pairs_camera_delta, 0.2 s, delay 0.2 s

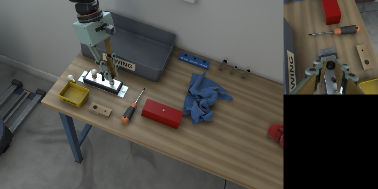R -128 -87 945, 20 76 62, -64 58 -50, 22. Camera 825, 12 -57 -81

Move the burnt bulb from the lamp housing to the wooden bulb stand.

position x=-9 y=+10 z=-35 rotation rx=+0.1 ry=-0.4 rz=+0.1 grip=-9
